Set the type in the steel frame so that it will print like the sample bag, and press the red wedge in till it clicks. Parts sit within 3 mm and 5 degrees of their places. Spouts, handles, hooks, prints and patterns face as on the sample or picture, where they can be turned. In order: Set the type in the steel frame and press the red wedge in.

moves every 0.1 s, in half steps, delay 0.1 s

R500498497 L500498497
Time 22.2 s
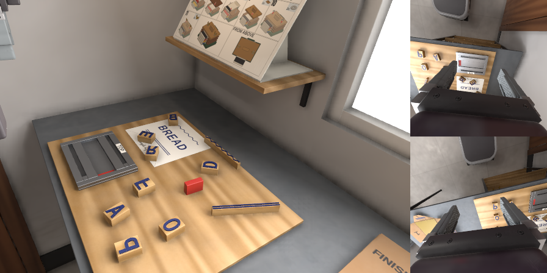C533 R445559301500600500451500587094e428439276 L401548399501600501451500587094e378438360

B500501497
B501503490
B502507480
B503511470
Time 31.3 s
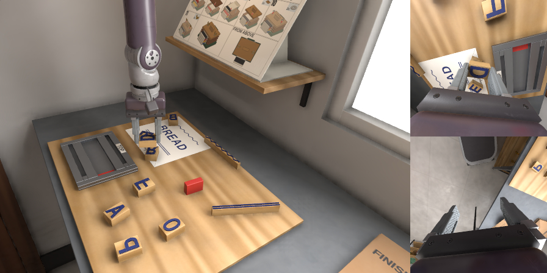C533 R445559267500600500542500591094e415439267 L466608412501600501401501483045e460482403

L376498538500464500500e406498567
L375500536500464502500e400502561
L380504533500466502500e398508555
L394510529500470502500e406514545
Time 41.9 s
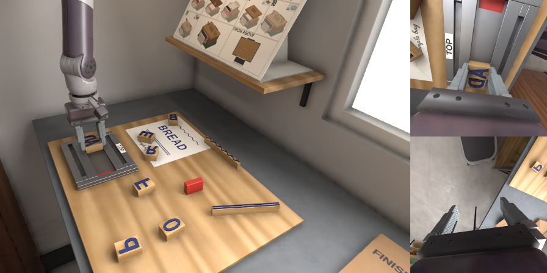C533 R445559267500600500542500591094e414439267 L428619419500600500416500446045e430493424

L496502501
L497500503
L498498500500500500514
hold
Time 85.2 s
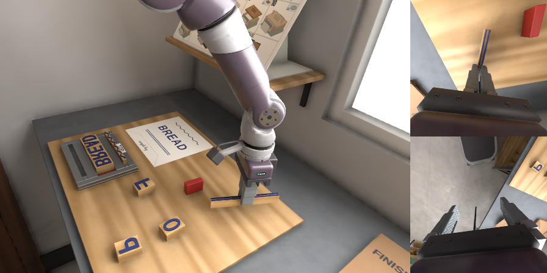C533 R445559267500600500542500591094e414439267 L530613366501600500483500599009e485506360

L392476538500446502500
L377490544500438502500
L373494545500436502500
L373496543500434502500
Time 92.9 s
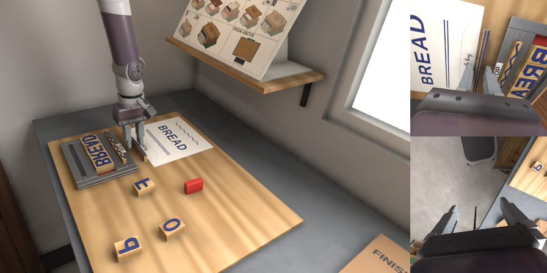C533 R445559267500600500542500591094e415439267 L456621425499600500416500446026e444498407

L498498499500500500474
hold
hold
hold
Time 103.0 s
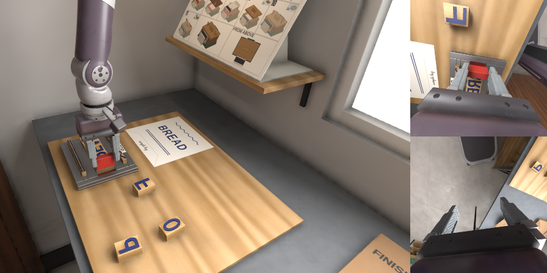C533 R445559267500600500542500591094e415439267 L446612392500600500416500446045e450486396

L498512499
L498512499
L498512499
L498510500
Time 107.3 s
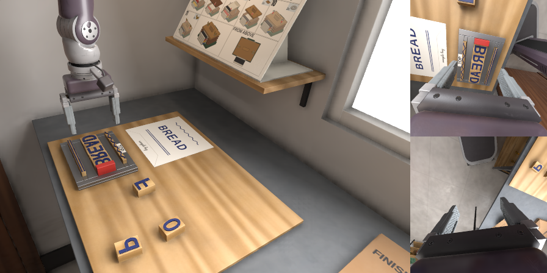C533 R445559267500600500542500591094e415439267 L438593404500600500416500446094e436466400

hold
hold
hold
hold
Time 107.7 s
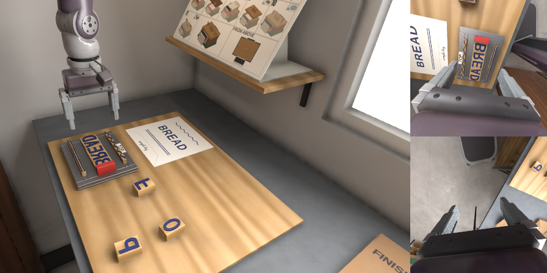C533 R445559267500600500542500591094e415439267 L438592405500600500416500446094e435465400

hold
hold
hold
hold
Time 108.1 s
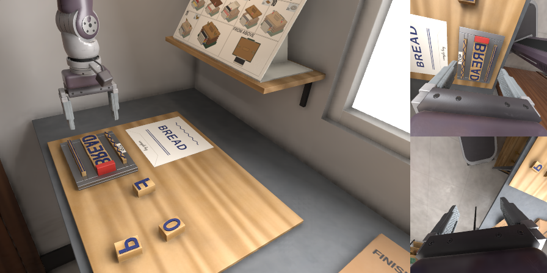C533 R445559267500600500542500591094e415439267 L438592405500600500416500446094e435465400

hold
hold
hold
hold
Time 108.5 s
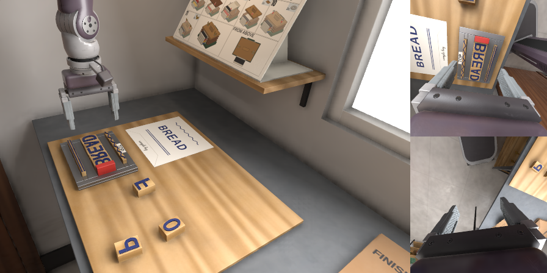C533 R445559267500600500542500591094e415439267 L438592405500600500416500446094e435465400

done
